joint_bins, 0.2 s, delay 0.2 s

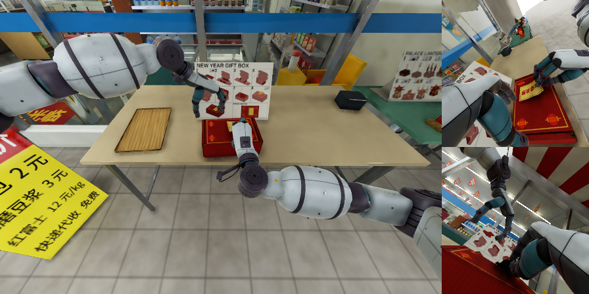R joints 77 45 -80 129 -44 -79 89, 699 -67 931, 87 2 -50, 50 2 87, 0, tips 21 48 152, 29 65 154, 6 64 154. L joints 119 42 -88 97 97 -55 -13, 769 50 977, 0 0 -100, -41 91 0, 85, tips 21 -5 153, 30 -110 155, 6 -111 155. Torso joints 395. Base. Head 0 48. Camera 229 1 1343, 67 0 -74, 0 -100 0

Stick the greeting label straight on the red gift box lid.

127 128 127 126 125 128 130 1 128 128 128 128 128 128 128 127 127 128 128 128 128 128 128 128 183 128 128 128 128 128 128 128 128 128 128 128 128 128 128 128
